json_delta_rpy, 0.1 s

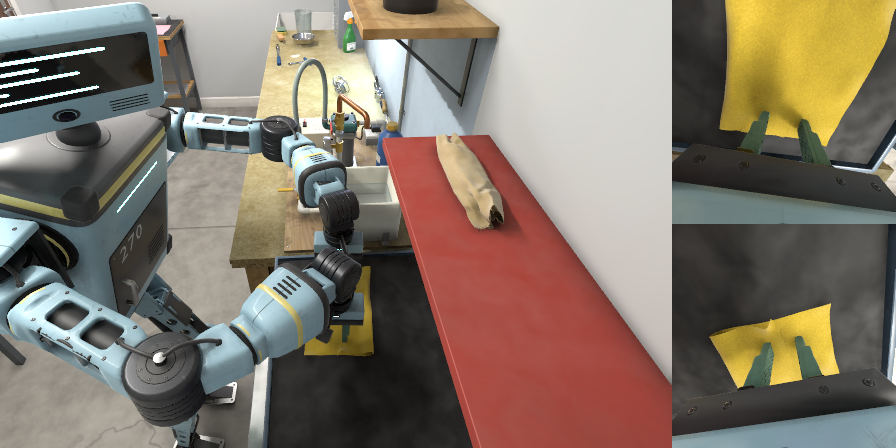R 549 -146 14, -1 0 -100, -100 -8 1, 31. L 541 32 14, 0 0 -100, -100 -8 0, 41. Base. Camera 590 -599 746, -6 74 -67, 100 9 0

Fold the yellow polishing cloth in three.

{"right": {"position": {"x": 1.5, "y": 0.5, "z": -0.1}, "grip": 0.31}, "left": {"position": {"x": 0.8, "y": 0.3, "z": -0.9}}}
